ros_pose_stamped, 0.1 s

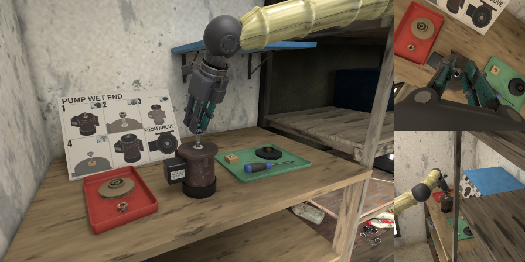R 868 -6 212, 45 3 -89, 7 -100 0, 25. Camera 392 316 365, 79 -54 -30, -57 -82 -3
pose: {position: {x: 0.8677, y: -0.0063, z: 0.2125}, orientation: {x: -0.972, y: -0.035, z: -0.233, w: 0.007}}
gripper: {position: 0.0254}

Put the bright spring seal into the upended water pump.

pose: {position: {x: 0.8679, y: -0.0056, z: 0.2062}, orientation: {x: -0.972, y: -0.035, z: -0.232, w: 0.007}}
gripper: {position: 0.0005}
